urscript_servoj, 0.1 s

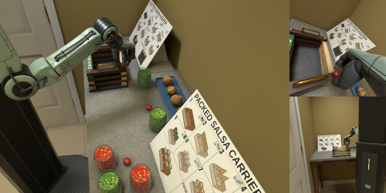R joints -60 -2 114 15 -78 -24, 246 432 137, 0 0 -100, 8 100 1, 28, tips 19 32 149, 31 80 150, 8 80 149, -13 49 79. Torso joints 828. Base. Camera 674 -303 711, -28 68 -68, 91 40 2
servoj([-1.0541, -0.0394, 1.9907, 0.2609, -1.3528, -0.4104])
rq_move(192)
set_thumb([0.019, 0.032, 0.149])
set_index([0.031, 0.080, 0.150])
set_middle([0.008, 0.080, 0.149])
set_ring([-0.013, 0.049, 0.079])
set_torso([0.828])
set_base([0.000, 0.000, 0.0000])

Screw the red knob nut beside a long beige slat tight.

servoj([-1.0386, -0.0316, 1.9813, 0.2993, -1.3687, -0.4573])
rq_move(191)
set_middle([0.008, 0.079, 0.149])
set_base([0.000, 0.000, -0.0003])
